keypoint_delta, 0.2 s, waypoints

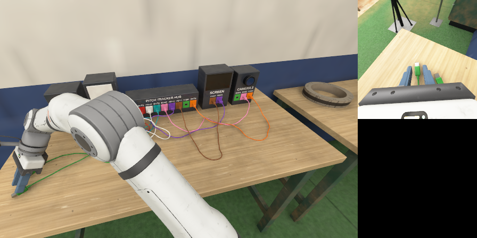R -509 496 297, -42 78 -47, -75 0 66, 28. Base. Head -12 38. Camera 530, 0 61 79, 100 0 0

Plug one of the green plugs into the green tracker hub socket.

R501515500500500500500500500 B500500500 E500500
